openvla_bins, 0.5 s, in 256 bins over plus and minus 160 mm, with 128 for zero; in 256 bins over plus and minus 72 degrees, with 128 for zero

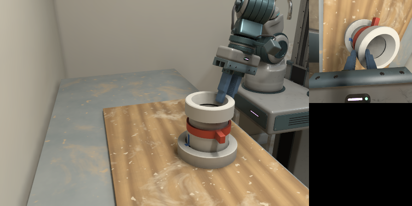R 177 -12 689, -26 94 23, -81 -8 -58, 22. Base. Camera 416, -3 -92 -39

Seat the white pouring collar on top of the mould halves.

128 130 129 128 128 128 0 128 128 128
